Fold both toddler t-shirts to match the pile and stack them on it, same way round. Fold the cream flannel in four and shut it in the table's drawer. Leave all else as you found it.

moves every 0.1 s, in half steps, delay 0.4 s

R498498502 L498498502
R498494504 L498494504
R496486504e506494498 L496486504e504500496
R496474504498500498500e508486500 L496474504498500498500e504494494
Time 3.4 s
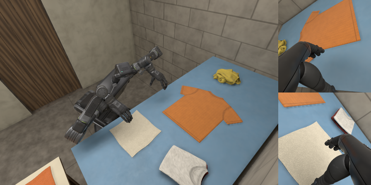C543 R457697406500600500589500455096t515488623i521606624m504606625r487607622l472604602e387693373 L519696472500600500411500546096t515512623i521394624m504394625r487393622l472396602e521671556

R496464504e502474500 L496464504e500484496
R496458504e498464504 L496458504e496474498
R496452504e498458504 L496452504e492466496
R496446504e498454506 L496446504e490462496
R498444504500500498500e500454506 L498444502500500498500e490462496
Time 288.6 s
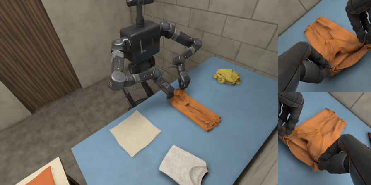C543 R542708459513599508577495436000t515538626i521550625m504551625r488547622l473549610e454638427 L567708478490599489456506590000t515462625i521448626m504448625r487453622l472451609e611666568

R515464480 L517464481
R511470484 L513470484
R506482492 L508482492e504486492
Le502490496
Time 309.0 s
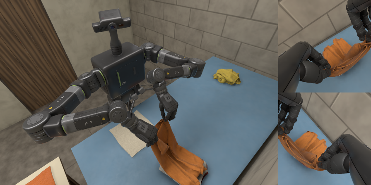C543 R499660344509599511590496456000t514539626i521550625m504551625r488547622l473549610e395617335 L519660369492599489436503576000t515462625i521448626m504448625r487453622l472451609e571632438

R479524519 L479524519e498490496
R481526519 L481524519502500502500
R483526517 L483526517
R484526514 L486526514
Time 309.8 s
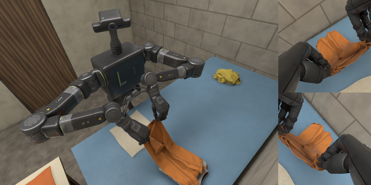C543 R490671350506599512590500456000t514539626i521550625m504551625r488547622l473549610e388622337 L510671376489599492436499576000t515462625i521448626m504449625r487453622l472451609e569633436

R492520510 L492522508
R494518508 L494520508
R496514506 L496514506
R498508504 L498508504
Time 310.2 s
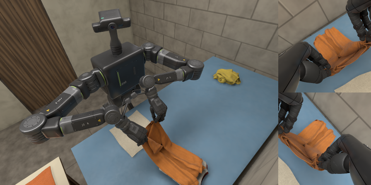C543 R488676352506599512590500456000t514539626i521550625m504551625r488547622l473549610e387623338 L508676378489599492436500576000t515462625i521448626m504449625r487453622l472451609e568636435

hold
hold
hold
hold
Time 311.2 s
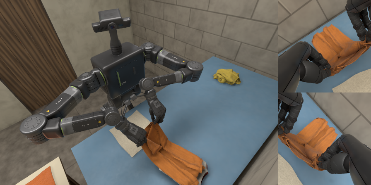C543 R488679352506599512590500456000t514539626i521550625m504551625r488547622l473549610e387624338 L508679378489599491436500577000t515462625i521448626m504449625r487453622l472451609e568638436

R525488483502500500500 L527488481
R529490481 L527488481e508486510
R531492479 L529492481
R531494477 L533494479
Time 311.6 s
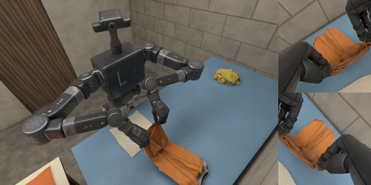C543 R492677349506599512590500456000t514539626i521550625m504551625r488547622l473549610e391623336 L512677375489599491436500577000t515462625i521448626m504449625r487453622l472451609e570637438

R533496477 L535496477
R535498477500500502500e538490491 L535496475500500502500
R537498475500500504500 L537498475502500502500
R539498473500500504500 L539500475502500502500
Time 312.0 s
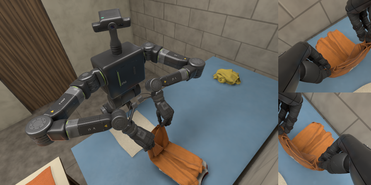C543 R498676344506599513590500457000t514539626i521550625m504551625r488547622l473549610e396622334 L518676370489599491436500576000t515462625i521448626m504449625r487453622l472451609e572635440

R539500473502500504500 L539502473502500502500
R539502473 L539502473502500504500
R539504473502500504500 L539502471502500504500
R541504473 L539504473502500502500
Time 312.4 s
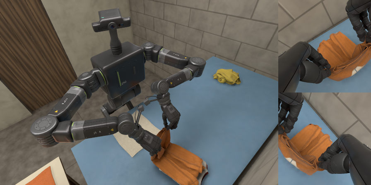C543 R507676338503599514590503457000t514539626i521550625m504551625r488547622l473549610e404621333 L526676364488599493436498577000t515462625i521448626m504449625r487453622l472451609e573635442

R541506473500500504500 L539508473504500502500
R539510473500500504500 L539512473504500504500e500498498
R539516473502500506500e548504499 L539516473504500504500
R539522473502502506500e550502500 L539518473502500504500
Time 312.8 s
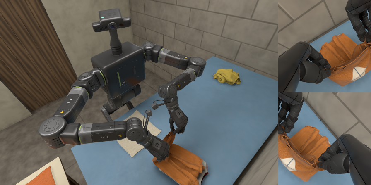C543 R515677332501599516590506457000t514539626i521550625m504551625r488547622l473549610e412621331 L534677357486599495436495577000t515462625i521448626m504449625r487453622l472451609e573636442

R537522475502502504500 L537522473502500504500
R537524475500500504500 L537524475504500504500
R535526475500500504500 L535526477
R533526477502500506500 L535524477502500502500
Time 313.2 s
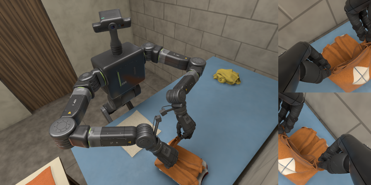C543 R521680327497598517590510457000t514539626i521550625m504551625r488547622l473549610e422622331 L541680352483599498436491576000t515462625i521448626m504449625r487453622l472451609e573636441

R531526479 L533526477504498504500
R531524479502500504500 L531526479
R527526479500500504500 L529526479504500504500
R527526481500500506500 L527524481
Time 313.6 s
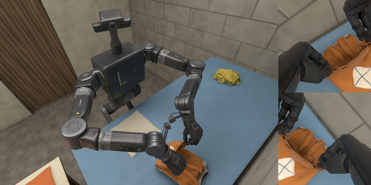C543 R528686321494598519589514457000t514539626i521550625m504551625r488547622l473549610e431625331 L548686347481598501437487576000t515462625i521448626m504449625r487453622l472451609e571638440

R525526483500500506500 L525526481502500504500
R526524485502500504500 L525526483502500504500
R524526485502500504500 L524526485504500502500
R522524485 L522524485504500502500
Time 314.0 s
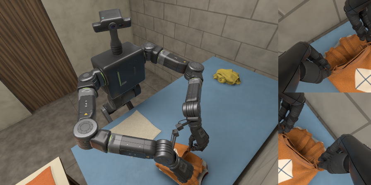C543 R534692317491597520589517457000t514539626i521550625m504551625r488547622l473549610e440629333 L554691342478598504437483576000t515462625i521448626m504449625r487453622l472451609e569641437

R518524487500500504500 L518524487
R516522488500500504500 L518522487502498502500
R516520490 L516520490502500502500
R516518492500500502500 L514518492502500502500
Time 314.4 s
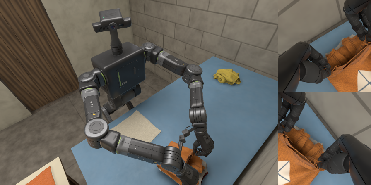C543 R539697313488597522588521458000t514539626i521550625m504551625r488547622l473549610e449633336 L558697338476597507437480575000t515462625i521448626m504449625r487453622l472451609e565643433

R512516494500500502500 L512516494
R510514496 L508514494
R504508498500500502500 L506508498500500500500
hold
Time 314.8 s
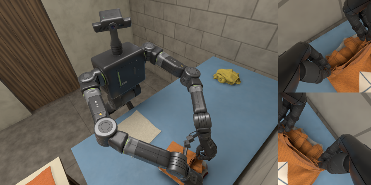C543 R542702311485596523588523458000t514539626i521550625m504551625r488547622l473549610e456637339 L562701336475596509438477575000t515462625i521448626m504449625r487453622l472451609e562645430

hold
hold
hold
hold
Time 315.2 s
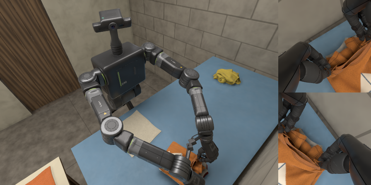C543 R543704310484596523587525458000t514539626i521550625m504551625r488547622l473549610e460638342 L563704335474596509438477575000t515462625i521448626m504449625r487453622l472451609e560646429

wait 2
R500498500 L502500500
R504502498500502498500 L506502498
R510504494 L510504494
R512506494498500496500 L512506494498500498500
R512506492 L512506494
R512506492498500496500 L512508494
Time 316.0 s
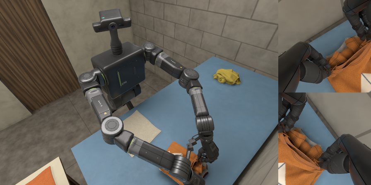C543 R544704309485596523587524458000t514539626i521550625m504551625r488547622l473549610e461639342 L564704334474596509438477575000t515462625i521448626m504449625r487453622l472451609e560646428

R510504494 L510504494498498498500
R506502496498500498500 L510504496
R502500500
hold
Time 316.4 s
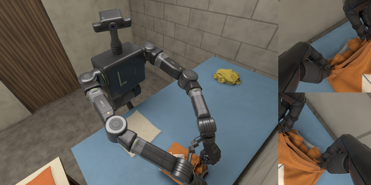C543 R546706307487596523588522457000t514539626i521550625m504551625r488547622l473549610e465641345 L566706332475596508438478575000t515462625i521448626m504449625r487453622l472451609e558646426

hold
hold
R498496502498500496500t503523492 L500498502498500498500t502480492r500499500
R500496502496500494500t502513495i500499499m500502499r499507501l498505501 L500498502496502496500t501489496i500505498m500497500r499493501l499494501
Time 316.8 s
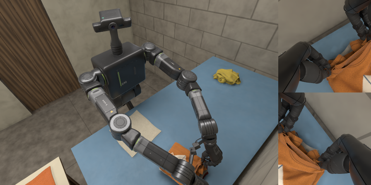C543 R548707306487597522588521457000t514539626i521550625m504551625r488547622l473549610e468641347 L567707331476597507437479574000t515462625i521448626m504449625r487453622l472451609e557646425

R500496500496500492500t501495499i500512501m500512500r499516501l497517501 L502498502494502494500t500505499i501489501m500487501r499481501l498486501
R500496500496500492500t501481499i500521501m500517500r500524500l499525500 L502496500492500492500t500517500i500479500m500479501r499477501l500474500
R500496500496500490500t501478499i499521500m500519500r500517500l501521499 L504496502490500492500t500521500i500480500r500479500l501480499e514498512
R500498502494500490500t500484499i500516498r501508499 L502496502490500492500t499515500i500486499m501489500r501489499
R500498502496500490500i500506499r500506499 L502496502492500494500i500495499l501496499
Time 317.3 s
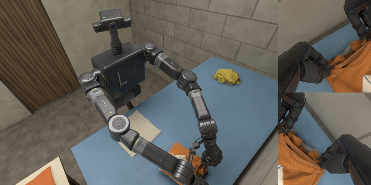C543 R548707306490597520588518457000t514539626i521551626m504553625r487551622l472552610e465641345 L568707331477597506437481575000t515462625i521447626m504446625r487449622l472447610e558647427

R500498502496500492500t500499500l501501499 L500498502494500496500t500501500r501499499
Re496496496
L498498502
hold
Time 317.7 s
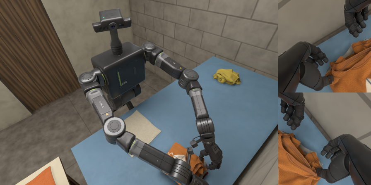C543 R549707305497599517589510456039t515520624i521574625m504573625r487571622l472576610e460642342 L569706331483599499436490576039t515480624i521426626m504426626r487426622l472425609e561647429

hold
hold
R500496502498500496500 L502498500496500496500
R504496498496500492500 L506498498492500492500
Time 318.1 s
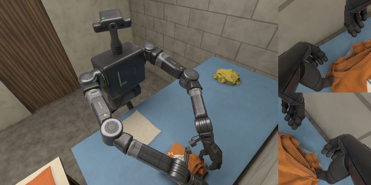C543 R549707305499599516590508456040t515520624i521574626m504574625r487575622l473576609e459641342 L569707331484599498436491576040t515480624i521426625m504426625r488426622l472424609e561647430

R506498496494500488500 L510500498490500490500
R510500496494500484500 L510498496488500488500
R510500494491500482500 L512498494486500488500
R512498492491500480500 L512498492484500487500
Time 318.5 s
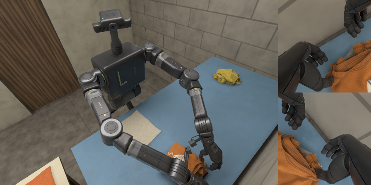C543 R549706304501599515590505456040t515520624i521574626m504574625r487575622l473576609e458641341 L569707330486599495436495577040t515480624i521426625m504426625r488426622l472424609e562648430

R512496492489500478500 L514500494482500485500
R512498494489500478500 L514500494481500483500
R510498492489500478500 L514498494479500483500
R512498494489500476500 L512496492480500485500
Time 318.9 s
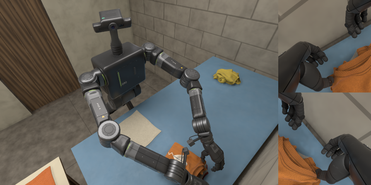C543 R552707302512599509590493456040t515520624i521574626m504574625r487575622l473576609e455644340 L572707328494599486436507576040t515480624i521426625m504426625r488426622l472424609e563649432

R512496492489500478500 L512496494482500487500
R510496494491500480500 L510496494484500487500e500510504
R508494494492500484500 L508494494486500486500
R504496498494500486500 L508496496488500490500
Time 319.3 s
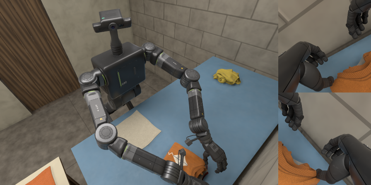C543 R556707300529596501587474458040t515520624i521574626m504574625r487575622l473576609e451647339 L576707325506596472438526574040t515480624i521426625m504426625r488426622l472424609e564652435

R502496500
hold
hold
L498498502500500498500
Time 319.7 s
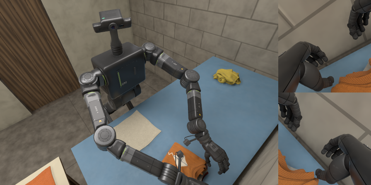C543 R558706298538592497584464459040t515520624i521574626m504574625r487575622l473576609e449651339 L577706323513592464440536572040t515480624i521426625m504426625r488426622l472424609e564654436

hold
hold
L500496504
R500496504
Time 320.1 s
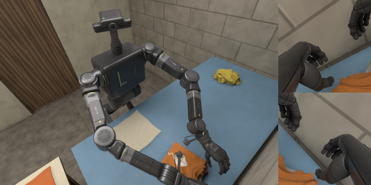C543 R558706298539592496584463459040t515520624i521574626m504574625r487575622l473576609e449651340 L578706323513592463440538571040t515480624i521426625m504426625r488426622l472424609e564655437

hold
R498490502 L502492504
R494480500 L504482508
R490470498 L506470512
